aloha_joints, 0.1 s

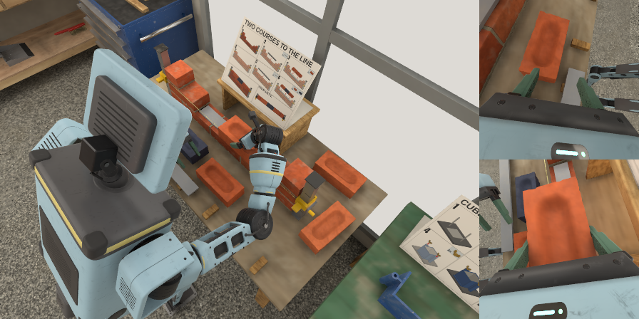R joints 92 9 -45 70 -102 85 -45, 609 24 217, -1 66 -75, 100 0 -1, 102. L joints 52 49 -33 126 -96 72 -36, 403 135 136, 5 -71 -71, -100 -7 0, 74. Torso joints 388. Base. Camera 130 -490 1191, 35 39 -85, 74 -67 0
[0.911, 0.862, -0.570, 2.199, -1.682, 1.248, -0.624, 0.67, 1.600, 0.163, -0.777, 1.221, -1.772, 1.477, -0.777, 0.93, 0.388, 0.000, 0.000, 0.000]

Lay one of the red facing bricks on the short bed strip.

[0.907, 0.865, -0.569, 2.204, -1.683, 1.245, -0.623, 0.67, 1.681, 0.080, -0.782, 0.966, -1.766, 1.441, -0.913, 0.81, 0.388, 0.000, 0.000, 0.000]
